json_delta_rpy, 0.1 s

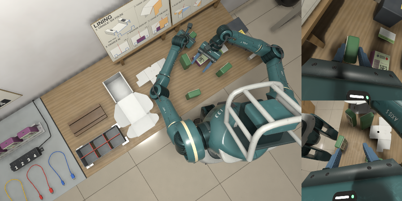R 389 -1 228, -38 57 -73, 84 55 0, 64. L 612 -63 93, 31 -60 -73, -89 -46 0, 37. Base. Camera 149 352 1267, 14 -4 -99, -31 -95 0

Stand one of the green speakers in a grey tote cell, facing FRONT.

{"left": {"position": {"x": 0.0, "y": 0.0, "z": 9.0}, "grip": 0.00}}
